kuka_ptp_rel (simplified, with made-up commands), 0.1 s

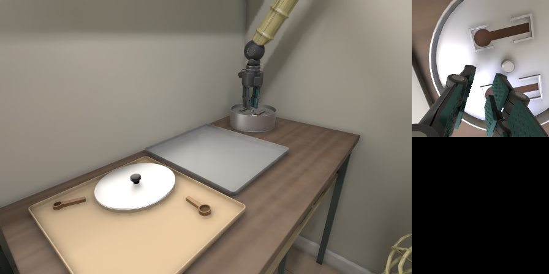R joints 156 38 -35 108 -26 -32 43, 508 -697 116, 1 0 -100, -93 -36 -1, 24. Torso joints 637. Base. Camera 651 366 408, 6 -92 -40, -100 -6 -1

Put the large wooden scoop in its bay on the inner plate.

PTP_REL {A1 -0.93, A2 -1.16, A3 1.73, A4 1.33, A5 -0.07, A6 0.92, A7 0.71}
